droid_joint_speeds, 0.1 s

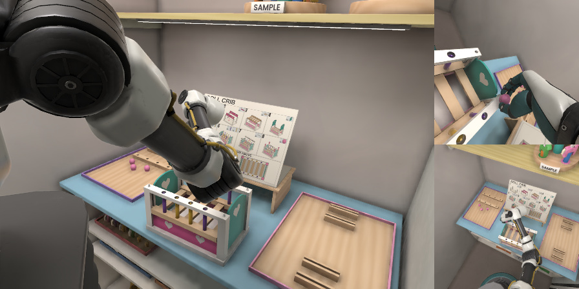R joints 23 36 82 66 -83 -71, 507 -389 178, 18 -8 -98, 41 91 0, 18, tips 14 28 124, 24 59 126, 6 63 125, -10 43 56, -22 42 51. Torso joints 440. Base. Camera -291 -217 601, 85 -33 -40, -35 -94 3

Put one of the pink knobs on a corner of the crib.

[-0.29, 0.03, 0.39, -0.28, 0.41, 0.81, 0.97, 0.000, 0.000, 0.000, 0.000, 0.000, 0.000, 0.000, 0.000, 0.000, 0.000, 0.000, 0.000, 0.000, 0.000, 0.000, 0.000, 0.000, 0.000, 0.00]
